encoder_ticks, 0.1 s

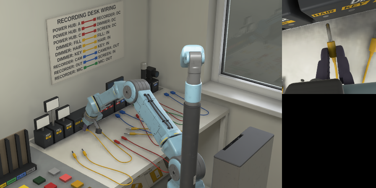R joints 20 58 12 69 -15 32 -18, 776 -155 49, 46 -1 -89, -1 -100 0, 12. Torso joints 521. Base. Camera -699 1230 1155, 57 -71 -41, -78 -63 1
2271,2705,2180,2832,1881,2409,1845,12,521,0,0,2048

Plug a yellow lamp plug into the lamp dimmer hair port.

2273,2712,2185,2819,1882,2413,1841,0,521,0,0,2048
